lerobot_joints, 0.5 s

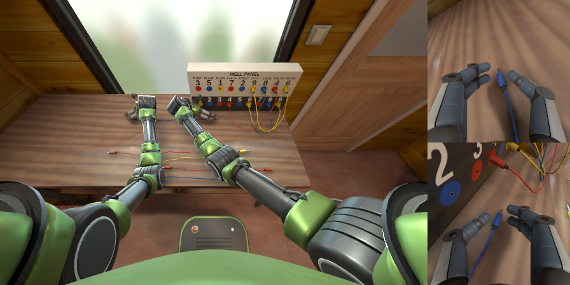R joints -37 49 50 -45 -79 162, 698 13 35, 15 -83 -54, -83 -40 38, 28, tips 0 -23 145, 12 22 147, -12 22 146. L joints 9 30 84 -22 -70 121, 697 478 35, 5 84 -55, 87 -30 -38, 29, tips 0 24 145, 12 -22 146, -12 -22 146. Torso joints 445. Base. Head 0 56. Camera 106 2 638, 55 0 -83, 0 -100 0
{"right_j1.pos": -36.6, "right_j2.pos": 48.8, "right_j3.pos": 50.3, "right_j4.pos": -44.7, "right_j5.pos": -79.0, "right_j6.pos": 162.1, "right_grip.pos": 22, "right_thumb_x.pos": 0.0, "right_thumb_y.pos": -23.2, "right_thumb_z.pos": 145.3, "right_index_x.pos": 11.5, "right_index_y.pos": 22.0, "right_index_z.pos": 146.7, "right_middle_x.pos": -11.5, "right_middle_y.pos": 22.1, "right_middle_z.pos": 146.4, "left_j1.pos": 9.4, "left_j2.pos": 30.2, "left_j3.pos": 83.9, "left_j4.pos": -21.5, "left_j5.pos": -70.3, "left_j6.pos": 121.0, "left_grip.pos": 23, "left_thumb_x.pos": 0.0, "left_thumb_y.pos": 23.6, "left_thumb_z.pos": 145.4, "left_index_x.pos": 11.5, "left_index_y.pos": -22.4, "left_index_z.pos": 146.5, "left_middle_x.pos": -11.5, "left_middle_y.pos": -22.0, "left_middle_z.pos": 146.5, "t1.pos": 445.0, "forward.pos": 0.0, "left.pos": 0.0, "turn_left.pos": 0.0, "pan.pos": 0.1, "tilt.pos": 56.2}

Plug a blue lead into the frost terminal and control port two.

{"right_j1.pos": -36.3, "right_j2.pos": 49.1, "right_j3.pos": 48.0, "right_j4.pos": -45.1, "right_j5.pos": -78.2, "right_j6.pos": 164.0, "right_grip.pos": 10, "right_thumb_x.pos": 0.0, "right_thumb_y.pos": -11.2, "right_thumb_z.pos": 141.3, "right_index_x.pos": 11.5, "right_index_y.pos": 13.0, "right_index_z.pos": 143.7, "right_middle_x.pos": -11.5, "right_middle_y.pos": 13.1, "right_middle_z.pos": 143.4, "left_j1.pos": 8.2, "left_j2.pos": 30.6, "left_j3.pos": 81.0, "left_j4.pos": -24.8, "left_j5.pos": -69.3, "left_j6.pos": 125.2, "left_grip.pos": 14, "left_thumb_x.pos": 0.0, "left_thumb_y.pos": 14.6, "left_thumb_z.pos": 142.4, "left_index_x.pos": 11.5, "left_index_y.pos": -16.4, "left_index_z.pos": 144.5, "left_middle_x.pos": -11.5, "left_middle_y.pos": -16.0, "left_middle_z.pos": 144.5, "t1.pos": 444.9, "forward.pos": -0.1, "left.pos": 0.1, "turn_left.pos": 0.0, "pan.pos": 0.0, "tilt.pos": 56.2}
